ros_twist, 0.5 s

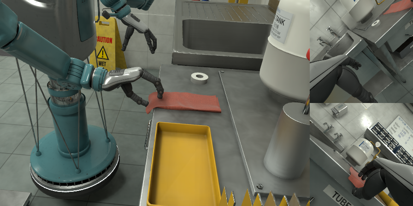R 432 -396 864, 71 1 -71, 71 1 71, 35, tips 15 21 124, 21 72 125, 4 72 125. L 345 -35 864, 0 0 -100, -100 0 0, 96, tips 15 12 123, 21 -106 124, 4 -106 125. Camera 474 -1013 1241, -5 84 -54, 100 8 4

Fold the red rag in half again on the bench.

right_twist: {linear: {x: 0.004, y: 0.000, z: 0.036}, angular: {x: 0.00, y: 0.00, z: 0.00}}
right_gripper: {position: 0.035}
right_thumb: {thumb_x: 0.000, thumb_y: 0.000, thumb_z: 0.000}
right_index: {index_x: 0.000, index_y: 0.000, index_z: 0.000}
right_middle: {middle_x: 0.000, middle_y: 0.000, middle_z: 0.000}
left_twist: {linear: {x: 0.000, y: 0.000, z: 0.000}, angular: {x: 0.00, y: 0.00, z: 0.00}}
left_gripper: {position: 0.096}
left_thumb: {thumb_x: 0.000, thumb_y: 0.000, thumb_z: 0.000}
left_index: {index_x: 0.000, index_y: 0.000, index_z: 0.000}
left_middle: {middle_x: 0.000, middle_y: 0.000, middle_z: 0.000}
